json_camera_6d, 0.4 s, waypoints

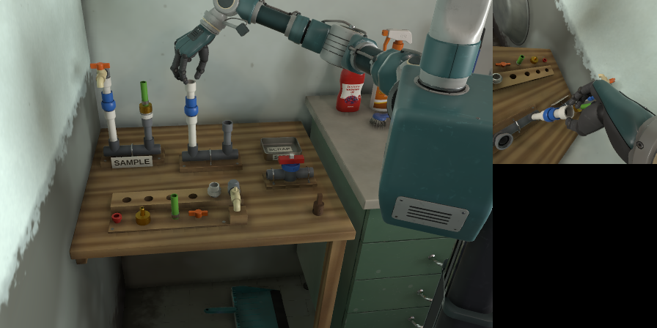R -154 -239 1291, -16 73 67, -80 30 -52, 26, tips 15 25 124, 24 65 125, 6 67 125, -10 40 61, -21 39 55. Base. Camera 793, 3 -84 -54
{"arm": {"position": [-0.154, -0.239, 1.291], "rotation": [0.576, 0.615, -0.539, -0.802, 0.299, -0.517], "gripper": 0.026, "thumb": [0.015, 0.025, 0.124], "index": [0.024, 0.065, 0.125], "middle": [0.006, 0.067, 0.125], "ring": [-0.010, 0.040, 0.061], "little": [-0.021, 0.039, 0.055]}, "base": [0.000, 0.000, 0.000]}

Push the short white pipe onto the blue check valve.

{"arm": {"position": [-0.153, -0.244, 1.290], "rotation": [0.595, 0.491, -0.637, -0.802, 0.303, -0.515], "gripper": 0.006, "thumb": [0.015, 0.037, 0.123], "index": [0.024, 0.058, 0.125], "middle": [0.006, 0.056, 0.125], "ring": [-0.010, 0.041, 0.066], "little": [-0.021, 0.039, 0.060]}, "base": [0.000, 0.000, 0.000]}
